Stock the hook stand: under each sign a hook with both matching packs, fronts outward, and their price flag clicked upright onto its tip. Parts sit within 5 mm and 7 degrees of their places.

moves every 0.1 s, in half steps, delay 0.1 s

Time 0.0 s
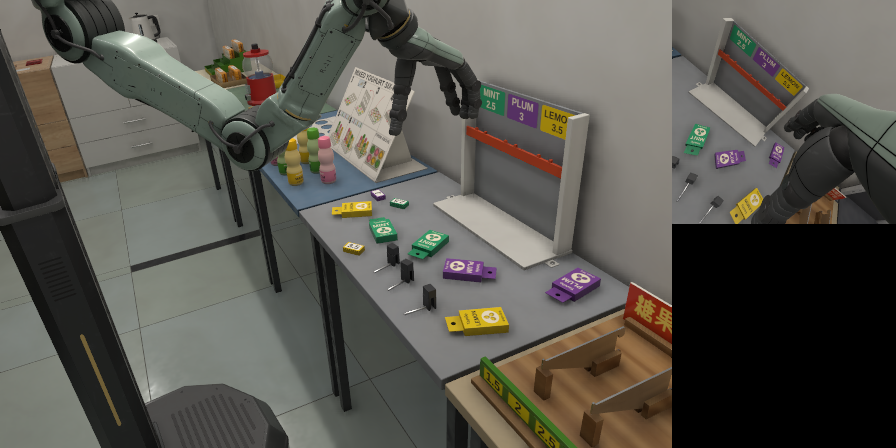C529 R533574475500600500587500549115t519487648i527625649m505626650r484626645e455578482

hold
B500500498
B500500493
B500500486
B500500479
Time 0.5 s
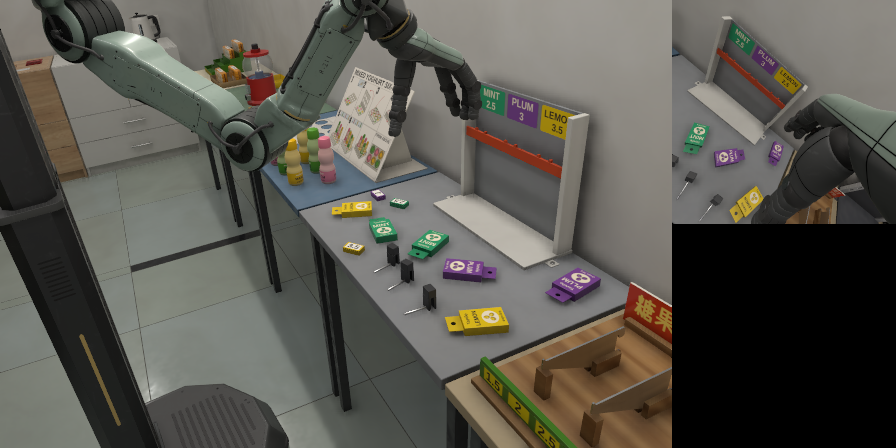C529 R532574472500600500588500548115t519487648i527625649m505626650r484626645e455578480

R498500496 B500500472
B500500466
B500500460
B500500455
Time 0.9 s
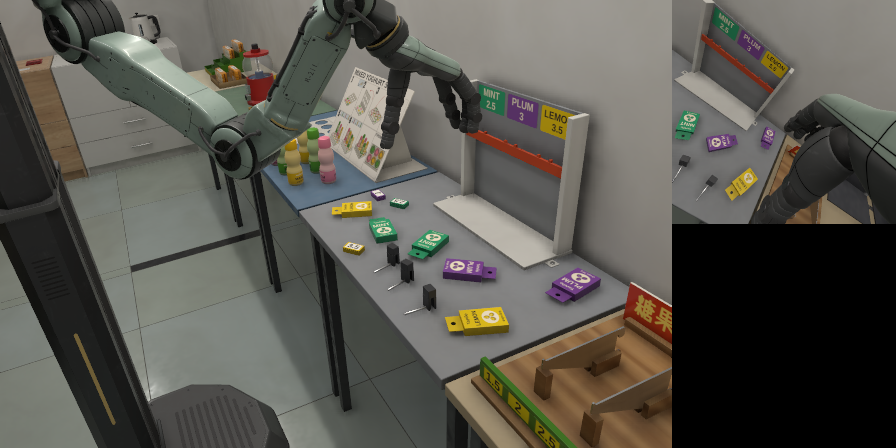C529 R528574457500600500592500540115t519487648i527625649m505626650r484626645e452578473

B500500450
R499500498 B500500446
B500500442
B500500439
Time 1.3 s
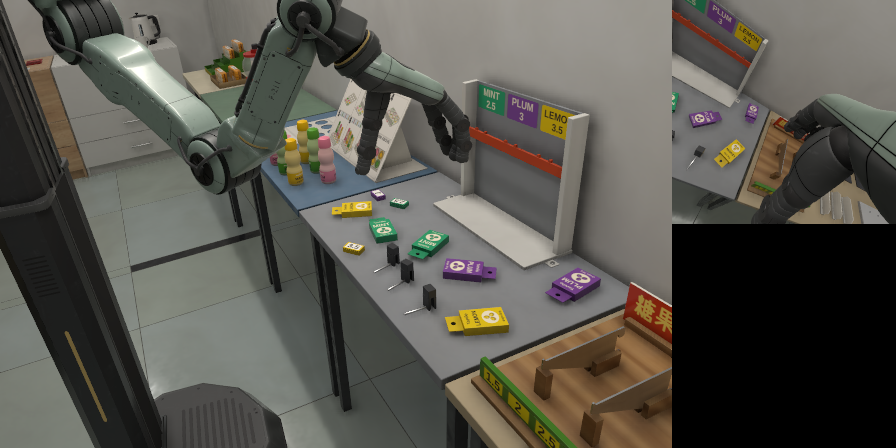C529 R516574426500600500597500522115t519487648i527625649m505626650r484626645e443578455

B500500436
B500500434
B500500433
B500500433
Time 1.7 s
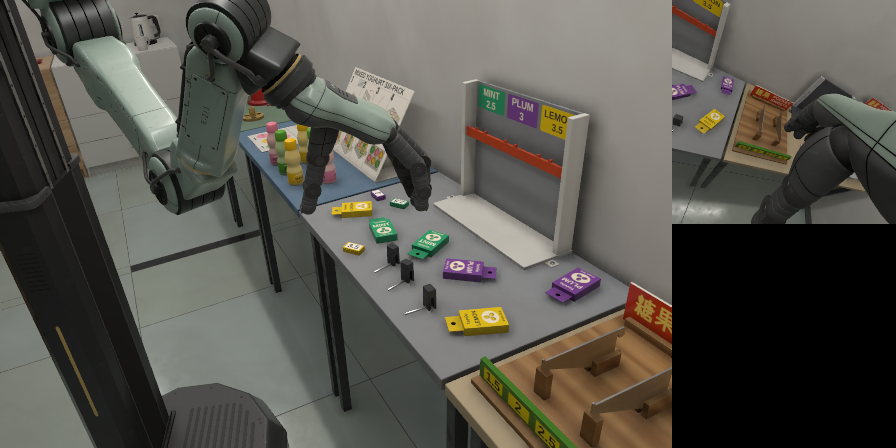C529 R495574396500600500600500502115t519487648i527625649m505626650r484626645e430578439

B500500433
B500500434
B500500436
B500500439
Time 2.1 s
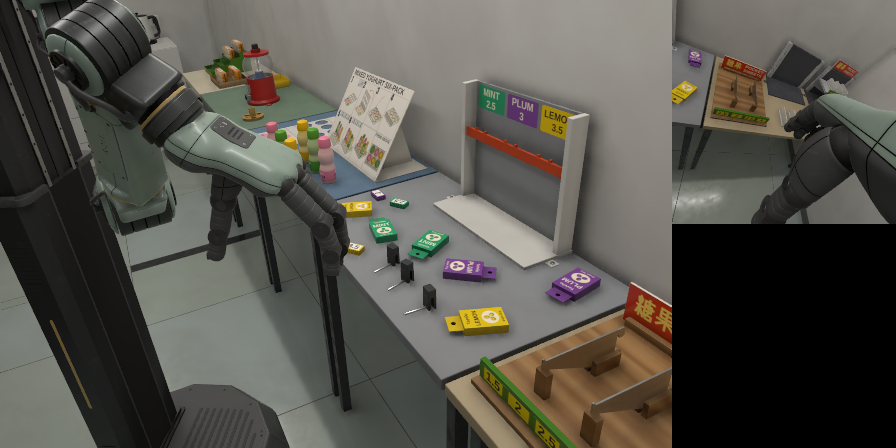C529 R469574370500600500598500482115t519487648i527625649m505626650r484626645e414578426

B500500442
B500500446
B500500450
B500500455
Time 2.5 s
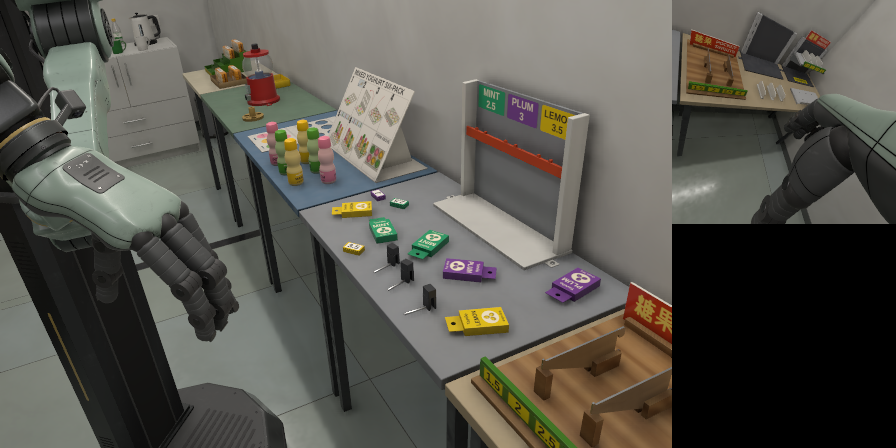C529 R444574354500600500594500465115t519487648i527625649m505626650r484626645e398578417

B500500460
B500500466
R503498501 B500500472
B500500479
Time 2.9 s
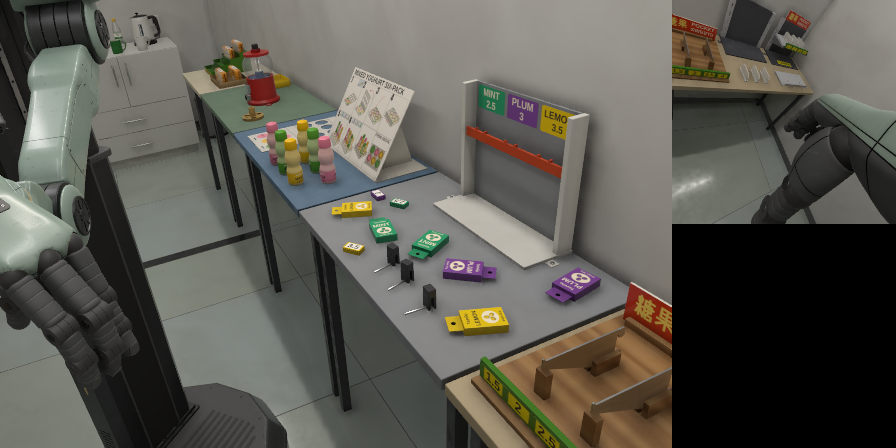C529 R426574345500600500590500455115t519487648i527625649m505626650r484626645e388578413

B500500486
R503500503 B500500493
B503500498
B512500500
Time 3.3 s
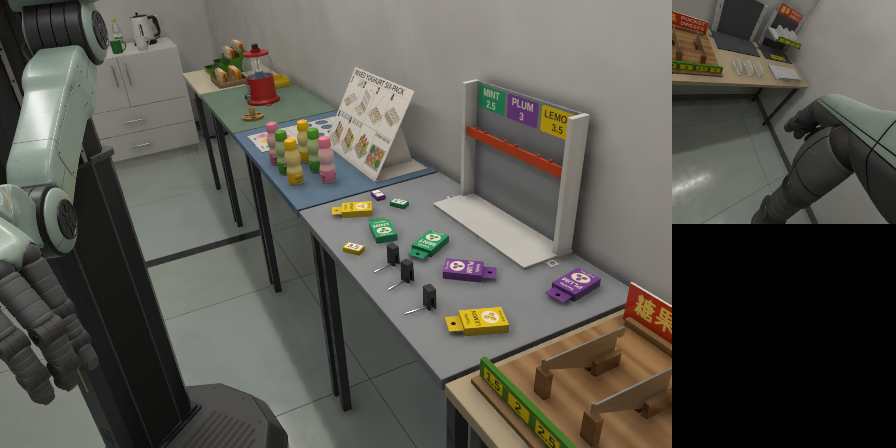C529 R422574344500600500588500453115t519487648i527625649m505626650r484626645e386578412

B524500500
B536500500
B545500500
B551500500
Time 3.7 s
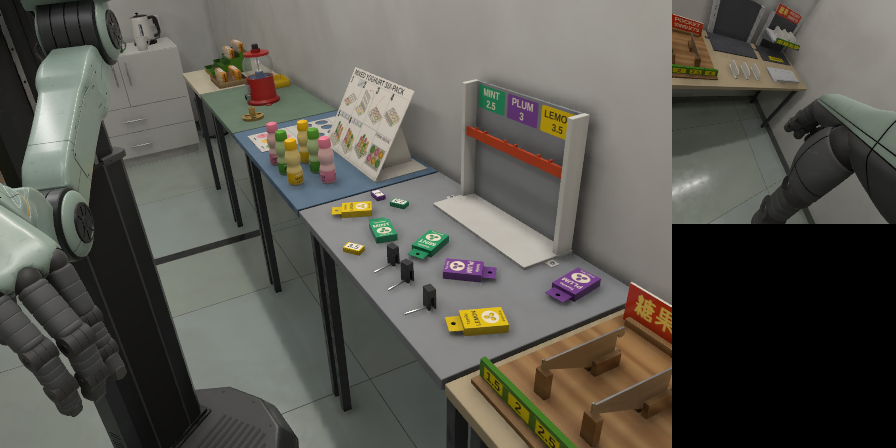C529 R432574338501600500588499453115t519487648i527625649m505626650r484626645e394578408

B553500500
B552500500
B548500500
B541500500
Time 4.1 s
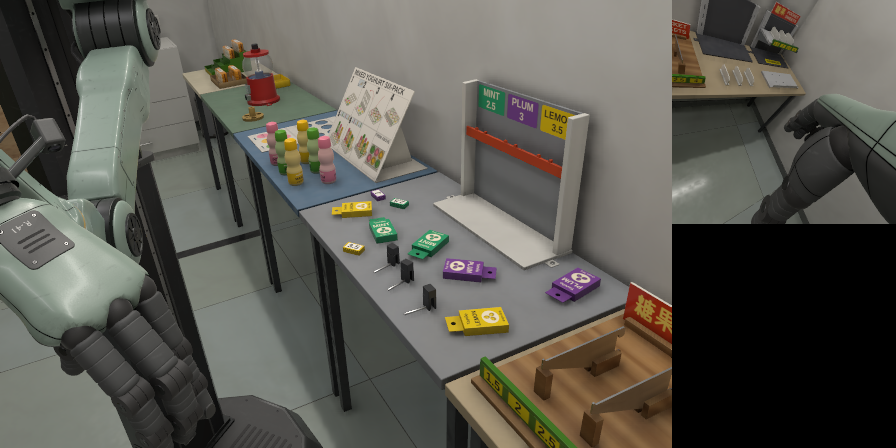C529 R456574326500600500588500453115t519487648i527625649m505626650r484626645e419578395

B532500500
B520500500
hold
hold
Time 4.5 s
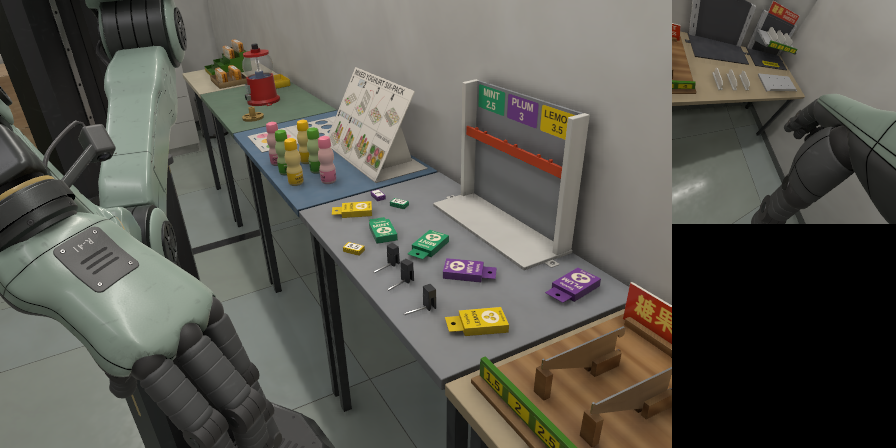C529 R465575321500600500588500453115t519487648i527625649m505626650r484626645e428578390

hold
hold
hold
hold
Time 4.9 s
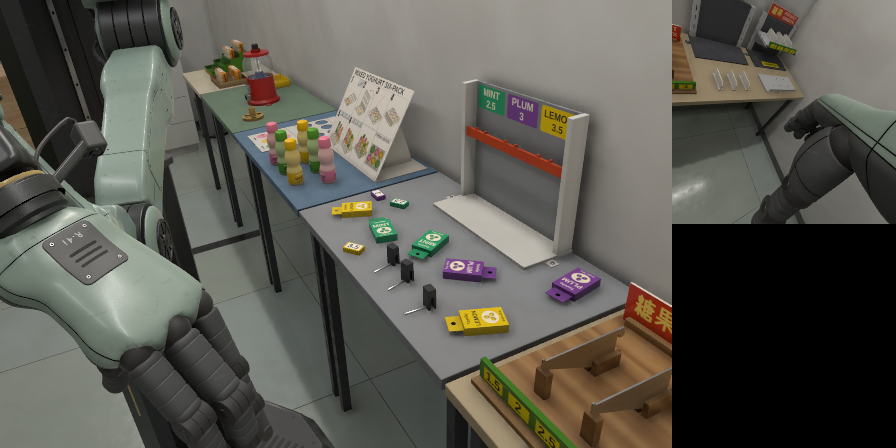C529 R464574321500600500588500453115t519487648i527625649m505626650r484626645e427578390

hold
hold
hold
R502490499e500490500
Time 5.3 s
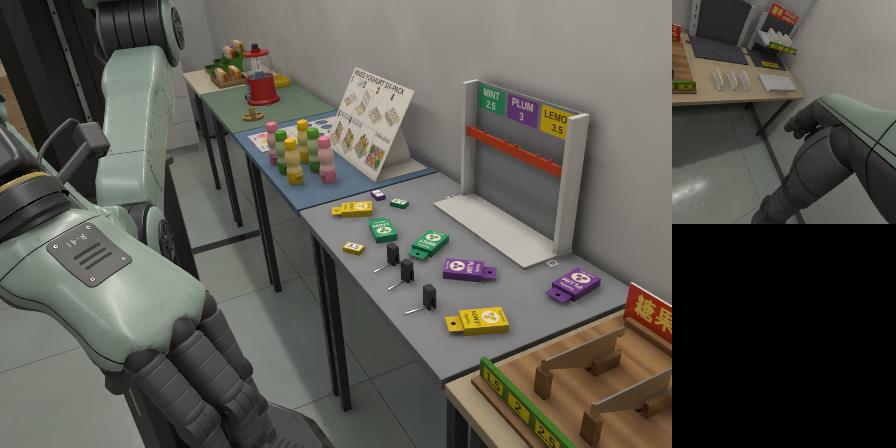C529 R463574321500600500588500453115t519487648i527625649m505626650r484626645e427578390

R502478499e500478500
R501472502e500472500
R499480503e501480502
hold
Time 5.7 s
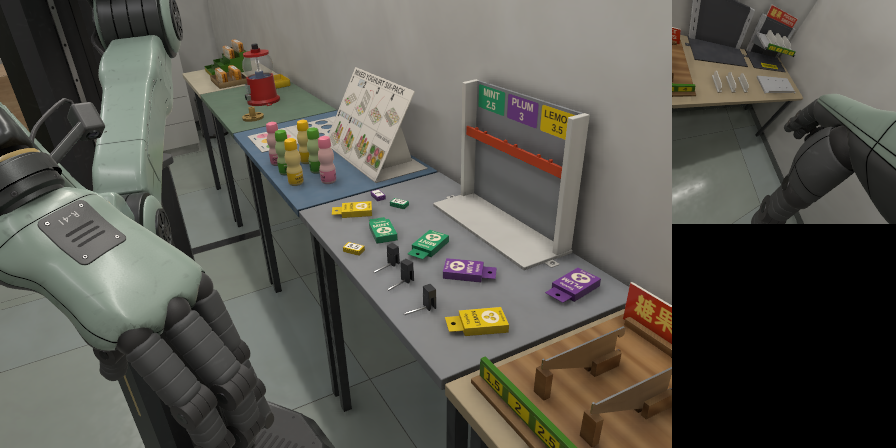C529 R464569321500600500588500453115t519487648i527625649m505626650r484626645e427573390

hold
hold
hold
hold
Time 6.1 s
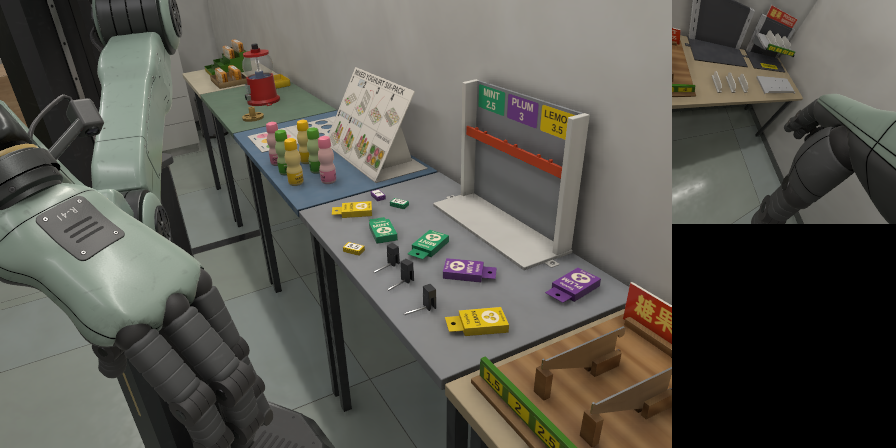C529 R464569321500600500588500453115t519487648i527625649m505626650r484626645e427573390

Rm500499500
Ri498500500m500486501r500492501
Ri495500500m501449485r500462497
Ri493500499m502433456r502428468
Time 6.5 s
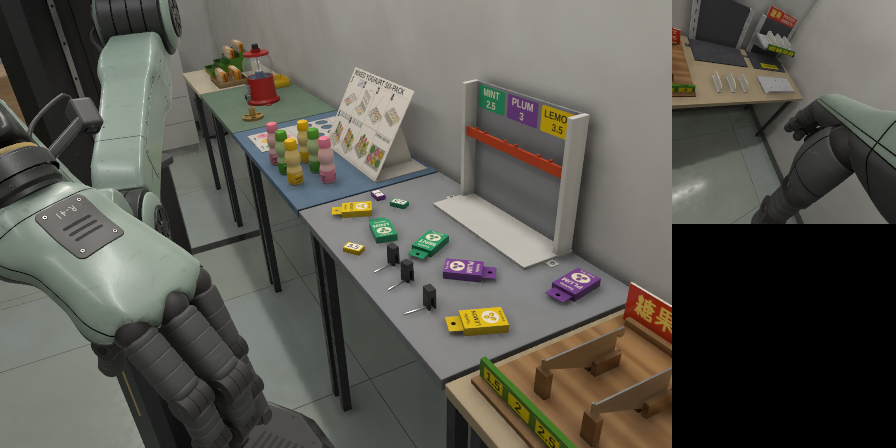C529 R464569321500600500588500453108t519487648i525625649m505604649r484612646e427573390

Rm502448447r502437444
Rm502479461r504467442
Rm501495484r501493466
Rm500498492
